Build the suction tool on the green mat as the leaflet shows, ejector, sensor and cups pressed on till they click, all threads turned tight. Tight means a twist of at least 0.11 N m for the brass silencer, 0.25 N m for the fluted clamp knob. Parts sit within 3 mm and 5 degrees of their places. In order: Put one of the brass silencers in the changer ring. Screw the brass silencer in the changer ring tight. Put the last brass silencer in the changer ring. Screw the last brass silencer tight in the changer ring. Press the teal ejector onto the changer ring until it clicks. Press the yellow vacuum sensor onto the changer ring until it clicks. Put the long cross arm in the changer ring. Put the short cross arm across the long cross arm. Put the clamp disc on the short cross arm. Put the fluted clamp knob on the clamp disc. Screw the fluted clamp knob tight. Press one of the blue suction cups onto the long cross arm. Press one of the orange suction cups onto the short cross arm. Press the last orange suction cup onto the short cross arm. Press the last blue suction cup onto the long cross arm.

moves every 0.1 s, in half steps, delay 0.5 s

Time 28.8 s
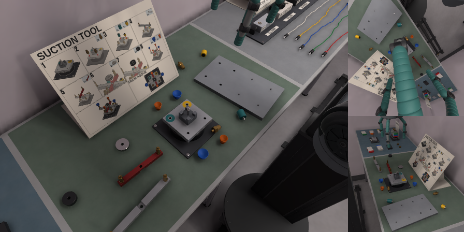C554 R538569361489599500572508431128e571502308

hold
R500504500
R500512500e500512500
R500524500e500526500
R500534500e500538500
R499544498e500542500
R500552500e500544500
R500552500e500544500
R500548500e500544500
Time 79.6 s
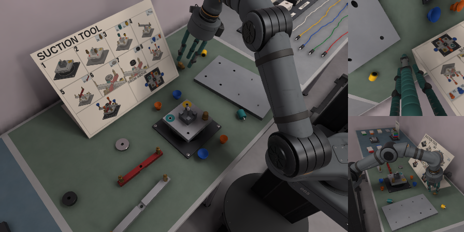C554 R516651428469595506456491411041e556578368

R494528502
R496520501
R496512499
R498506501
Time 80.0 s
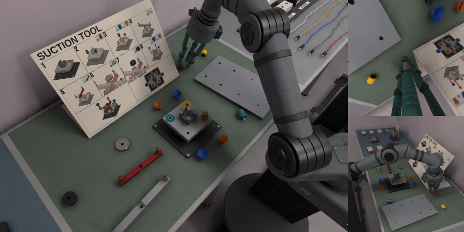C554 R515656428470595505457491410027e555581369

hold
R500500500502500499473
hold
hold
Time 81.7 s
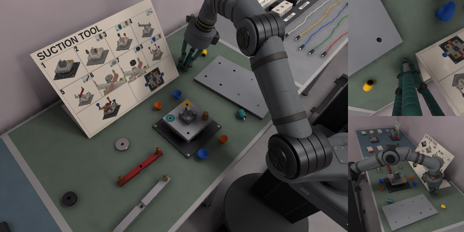C554 R514660429470595505458492410020e554583369

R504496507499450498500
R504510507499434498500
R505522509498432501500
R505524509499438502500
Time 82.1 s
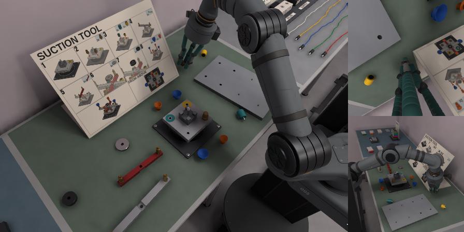C554 R514654429470595504462492408022e555581371

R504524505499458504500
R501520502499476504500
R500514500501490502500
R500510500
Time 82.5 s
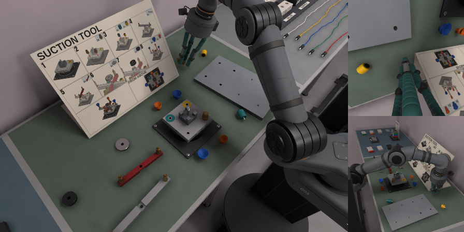C554 R515656431474596489510491401021e554583382

hold
R500502500500500500510
R500500500500500500507
hold
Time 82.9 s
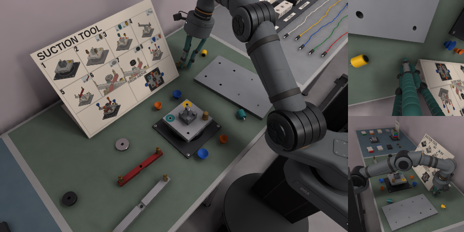C554 R515660431474595484526491404020e555587388

hold
hold
hold
R500492500
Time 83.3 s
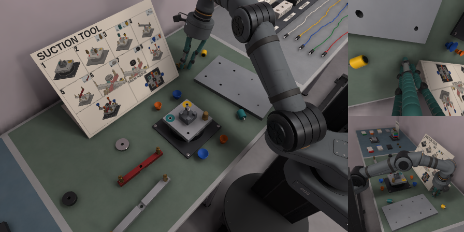C554 R515661431474595484526491404027e555587388

R500480500
R502456501501506502500
R502440499500514506524
R506434498500524515500
R507442496499534519500
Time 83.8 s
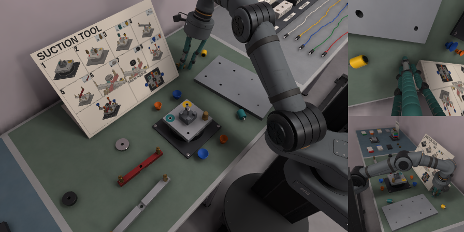C554 R515659431474595484526491404027e555587388

R511460495498544523500
R511480495496548528500
R513492496495548533500
R514496498493548533500
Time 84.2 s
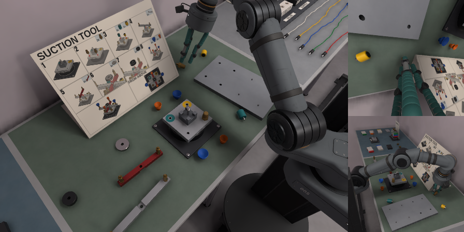C554 R516649431468594487517493402032e558581384

R513498496489548534500
R513502496485544535500
R513512496485540535500
R510526497486536533500
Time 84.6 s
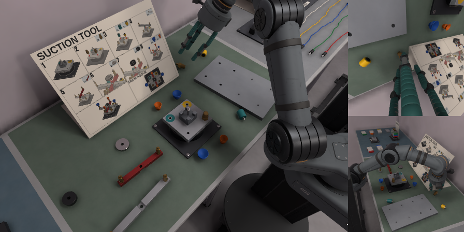C554 R518643430446584500485490402051e566575372

R504538499489528526500
R500544500491520519500e515534500
R496538501494510510500e506530500
R496524501
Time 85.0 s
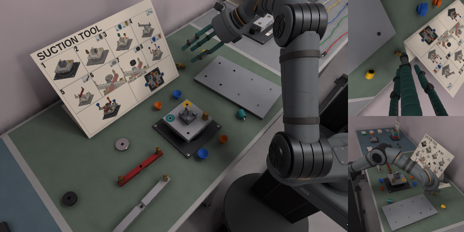C554 R521644429426566515457470415051e574575364

R498510501500500500500
hold
hold
hold
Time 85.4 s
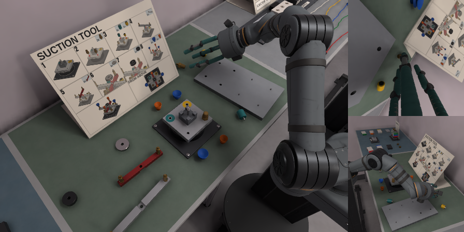C554 R521652429421557521451460422051e578581363

hold
R494504500500502500480
R488510501500504500500
R482516501500506500500
R478520502500506500500
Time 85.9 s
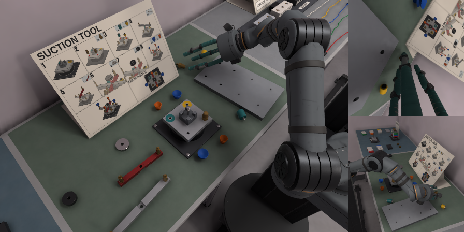C554 R521653429420557521451460422051e578582363

R478522504500504500500
R482520503500504500500
R487514504
R492508502
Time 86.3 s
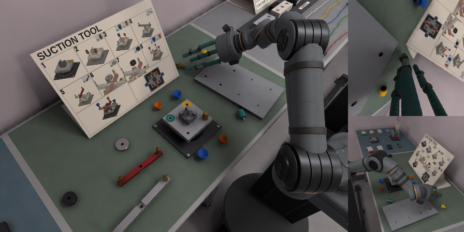C554 R518655429421557523449460424036e576583363

hold
R496502499500498500469
hold
hold
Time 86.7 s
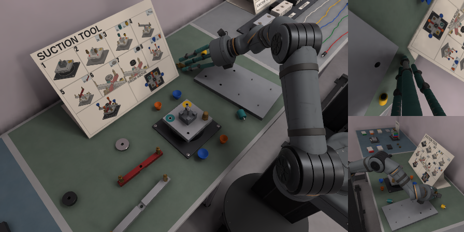C554 R514659430421557525447460425031e574585363

hold
R502500501
hold
hold
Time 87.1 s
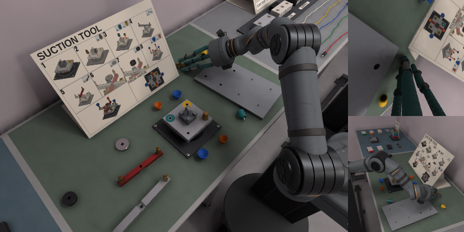C554 R513659430421557524448460425023e573586363

hold
hold
hold
R500490500
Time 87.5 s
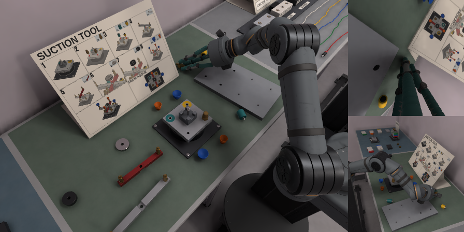C554 R514660430421557524448460425019e574586363

R499478498502500499500
R500456494504498499500
R501436489507496496500
R499418484510494493500
R498406478514492492500
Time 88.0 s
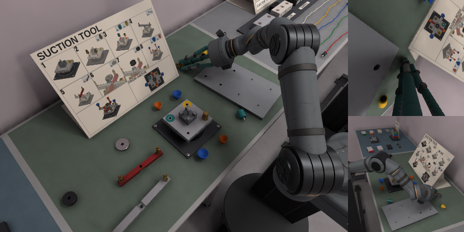C554 R514659430421557524448460425019e574585363

R499398473516492491500
R501396473518490491500
R500400471520488490500
R498408465523486487500
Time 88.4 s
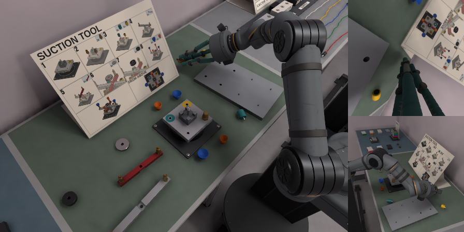C554 R514646428422558526448466422019e574577357

R499426452532482482500
R499448438541478476500
R498472421549472467500
R499490409555466459500
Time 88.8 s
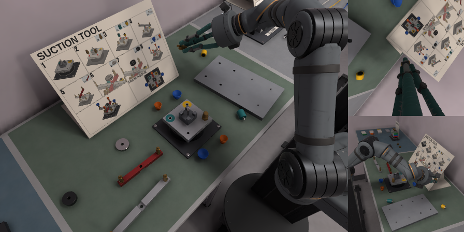C554 R514627423425559529451479416019e573564344

R499500402558462454500
R501502400557462453500
R501502402555460451500
R501502402552460448500
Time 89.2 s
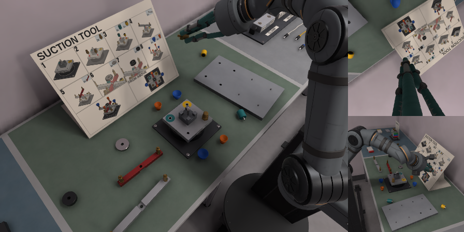C554 R514613411429562535462509408019e574555326

R500502404547462447500
R499502409545462448500
R497502418538464452500
R498502426531468456500
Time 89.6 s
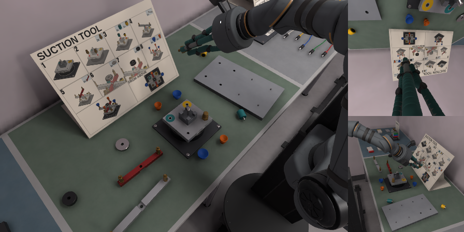C554 R514612390439565545498556417019e580549301

R501504429529470456500
R500516425529470454500
R500530425530470452500
R500554434527472457500
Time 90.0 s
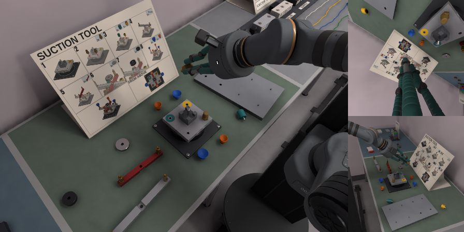C554 R515613368452568555548573451019e586546284

R499572444521474463500
R500582454517478470500
R500584465512484476500
R501572475508490483500
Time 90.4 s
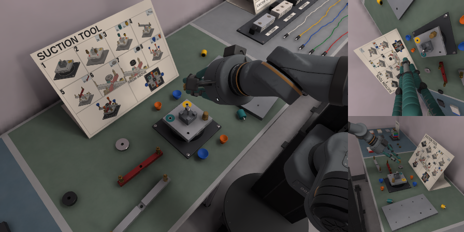C554 R515616352463569562578559481019e591546279

R499554484504492491500
R502534493501496496500
R502520499
R500508500
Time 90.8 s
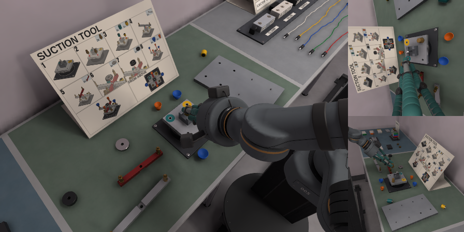C554 R515632342469568566591541501019e583548280

hold
hold
hold
hold
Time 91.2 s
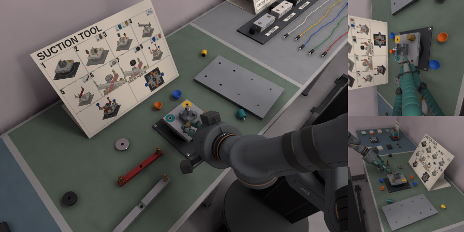C554 R515641340470568567593537505019e577550280

R502502501501500498500
R502506501502500493500
R502508501504500493500
R501510502504500493500
R502510499
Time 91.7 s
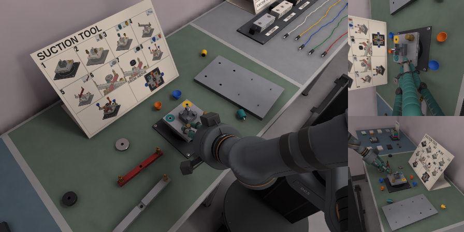C554 R515641340470568567593537505019e577550280

R502510499
R500508500
R500506500
hold
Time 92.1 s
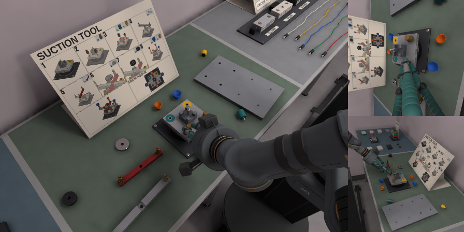C554 R515643341473568568595532506019e575551281

hold
hold
hold
R500500500500500500511
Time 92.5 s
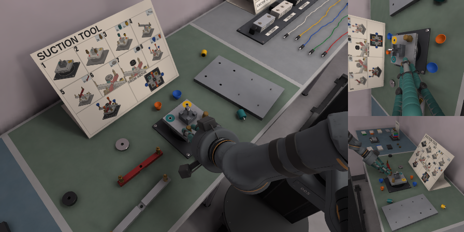C554 R515644341473568568595532506019e573551281

hold
hold
hold
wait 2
R500498500499496496500
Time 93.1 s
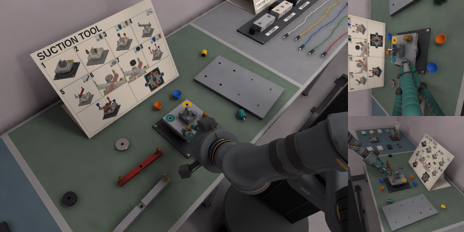C554 R515644341473568568595532506027e573551281

R500496500499490488500
R499494502496474472500
R497494503492458459500
R497496505491452455500
R497498505489450455500
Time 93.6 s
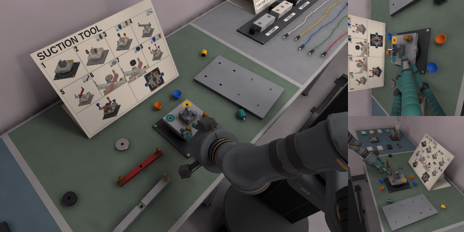C554 R515644341473568568595531506030e574551281

R497500503490446457500
R497500503489442460500
R497498505487442460500e491496542
R497498505485438461500
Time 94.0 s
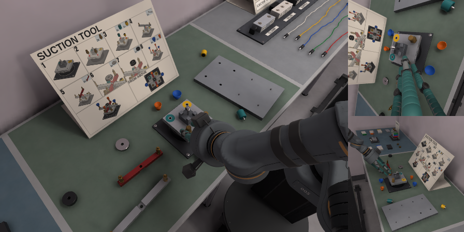C554 R515643341477577559595505531030e575548284

R497500505483432461500
R499500502481426464500
R499498502478422467500e478500562
R497498505477420469500
